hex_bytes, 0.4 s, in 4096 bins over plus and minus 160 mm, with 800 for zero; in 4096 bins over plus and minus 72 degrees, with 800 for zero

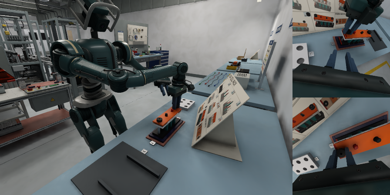R 166 326 665, 0 100 0, -72 0 -70, 24. L 130 306 801, 22 59 -77, -90 -19 -40, 28. Base. Camera 428, 0 38 92, 100 -1 0

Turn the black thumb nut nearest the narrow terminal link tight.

8008018008077FED58DEA800800800800800800BF4800800800
